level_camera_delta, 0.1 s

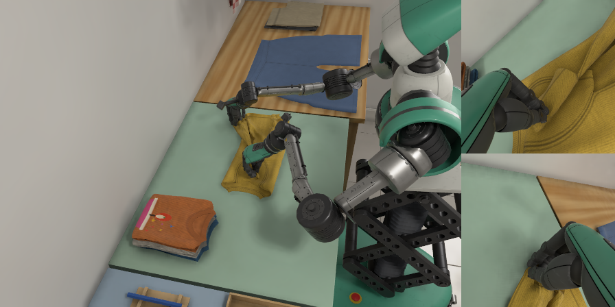R -44 1050 1293, 0 100 0, -45 0 90, 0, tips 15 40 125, 22 51 126, 3 50 125, -12 47 122, -28 49 109. L 27 1035 1018, 0 100 1, 97 0 -24, 0, tips 13 -43 125, 21 -49 125, 3 -51 127, -13 -47 122, -28 -49 109. Base. Camera 1067, -4 68 73, 100 6 0

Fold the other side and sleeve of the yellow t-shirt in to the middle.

R500493502500500500500t504533484i497480491m501491496r500500500l500501500 L500500500t503480493i498508497m501507496r500500500l500500500 B500500500
